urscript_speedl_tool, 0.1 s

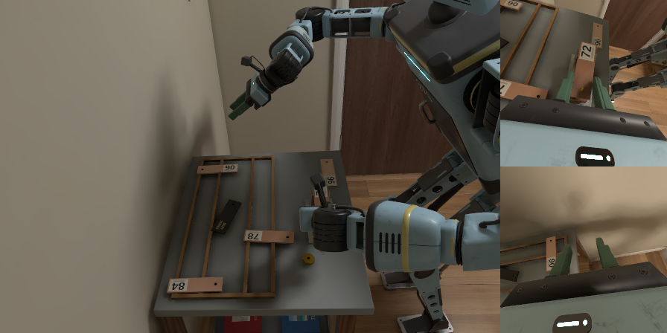R -104 624 1061, -77 63 2, 3 1 100, 46. L 111 680 673, 5 58 81, 100 0 -6, 35. Base. Camera 754, -5 62 78, 100 9 0

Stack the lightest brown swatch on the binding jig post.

speedl(in_tool([0.000, 0.000, 0.000, 0.00, 0.00, 0.00]), a=5) # right
rq_move(149) # right
speedl(in_tool([-0.015, 0.001, 0.019, 0.01, -0.26, 0.03]), a=5) # left
rq_move(197) # left
set_base([0.000, 0.000, 0.00])
